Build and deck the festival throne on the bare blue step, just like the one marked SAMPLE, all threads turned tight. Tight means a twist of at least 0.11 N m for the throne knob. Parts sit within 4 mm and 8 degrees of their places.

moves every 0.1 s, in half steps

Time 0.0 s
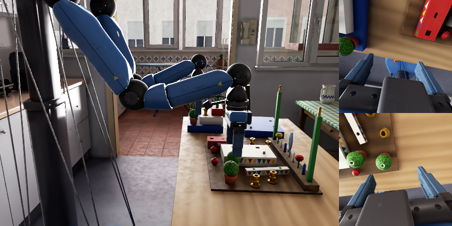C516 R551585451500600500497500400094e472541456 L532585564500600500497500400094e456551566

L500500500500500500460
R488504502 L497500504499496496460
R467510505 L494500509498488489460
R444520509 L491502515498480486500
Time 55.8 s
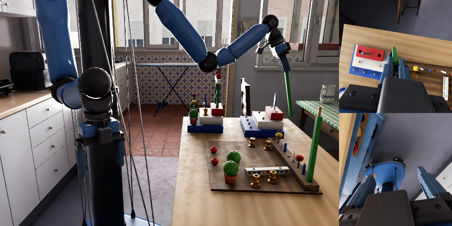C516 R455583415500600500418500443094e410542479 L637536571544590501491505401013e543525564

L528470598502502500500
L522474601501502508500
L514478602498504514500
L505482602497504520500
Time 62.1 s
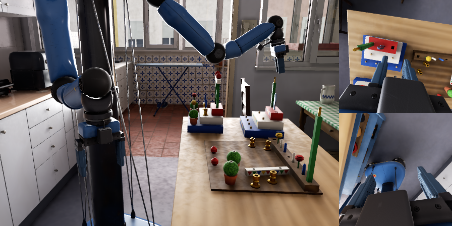C516 R455584415500600500418500443094e410542479 L635540584522597498488501401034e551517571

L491494393498498498500
L489496395
L489496393
L489498393498498500500
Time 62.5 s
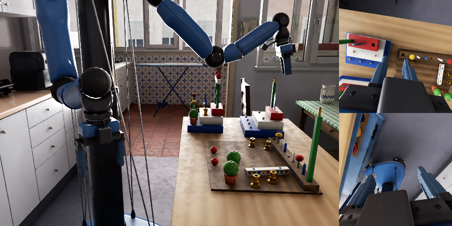C516 R455583415500600500418500443094e410542479 L633539560523597498488501401034e549520559

L489500395
L485500394
L485498394
L485500394498498500500
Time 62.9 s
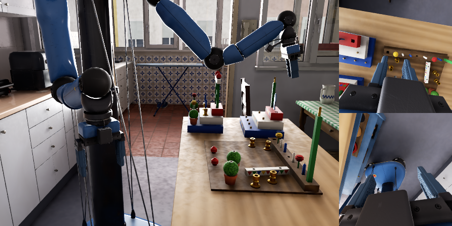C516 R455583415500600500418500443094e410542479 L630539536524597498490501401034e547521548

L483502394
L481502394
L481502395500498502500
L481502395
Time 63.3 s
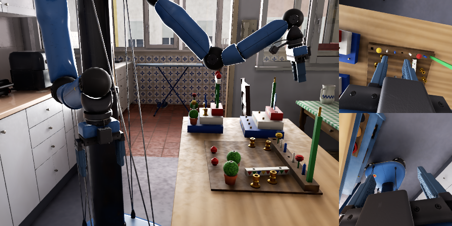C516 R455583415500600500418500443094e410542479 L626540512523597498491500400034e546519537

L479504395
L478504397
L477504395500498502500
L474506396
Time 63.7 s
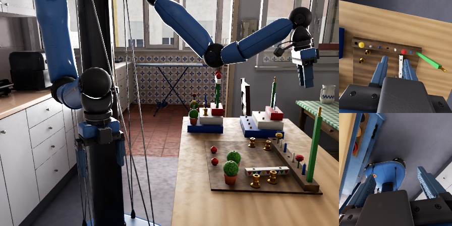C516 R455583415500600500418500443094e410542479 L622541488522598498492500400034e545515525

L474506396
L474508396
L474510398500498500500
L474514409
